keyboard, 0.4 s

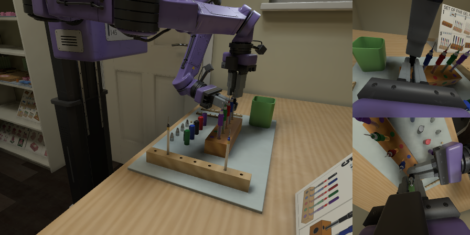R 194 190 699, 0 100 0, -62 0 78, 20. L 191 239 702, 74 21 -64, -65 0 -76, 12. Base. Camera 333, 1 37 93, 100 -2 0

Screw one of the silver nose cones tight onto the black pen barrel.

R> x20 L> x12
